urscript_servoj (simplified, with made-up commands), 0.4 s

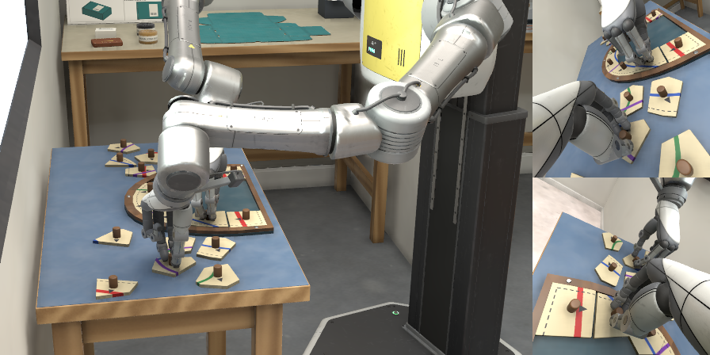R joints 95 20 -100 75 -102 33 -141, 610 168 32, 0 -1 -100, 66 75 0, 6, tips 17 39 134, 26 61 136, 7 62 135, -11 45 63. L joints 59 45 -43 60 102 -82 -72, 730 299 24, 0 0 -100, 0 100 0, 14, tips 16 -35 134, 25 -66 135, 7 -64 136, -11 -43 71. Torso joints 662. Base. Camera 1172 1552 679, -41 -84 -36, -90 44 1
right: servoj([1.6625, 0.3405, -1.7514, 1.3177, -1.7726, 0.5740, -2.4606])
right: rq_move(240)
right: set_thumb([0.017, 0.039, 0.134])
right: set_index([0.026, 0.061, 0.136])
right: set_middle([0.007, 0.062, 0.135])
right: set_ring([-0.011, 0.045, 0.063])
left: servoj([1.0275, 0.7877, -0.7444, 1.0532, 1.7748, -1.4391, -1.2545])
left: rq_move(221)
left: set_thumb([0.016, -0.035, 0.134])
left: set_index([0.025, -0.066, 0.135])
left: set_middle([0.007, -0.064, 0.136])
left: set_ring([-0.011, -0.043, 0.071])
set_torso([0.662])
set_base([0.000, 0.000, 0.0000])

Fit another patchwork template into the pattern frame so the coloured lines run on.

right: servoj([1.6572, 0.3314, -1.7520, 1.3055, -1.7737, 0.5715, -2.4634])
right: rq_move(255)
right: set_thumb([0.017, 0.044, 0.133])
right: set_index([0.026, 0.058, 0.135])
right: set_middle([0.007, 0.060, 0.134])
right: set_ring([-0.011, 0.046, 0.063])
left: servoj([1.0277, 0.7846, -0.7452, 1.0493, 1.7724, -1.4374, -1.2571])
left: rq_move(238)
left: set_thumb([0.017, -0.039, 0.134])
left: set_index([0.025, -0.061, 0.135])
left: set_middle([0.006, -0.060, 0.134])
left: set_ring([-0.011, -0.043, 0.070])
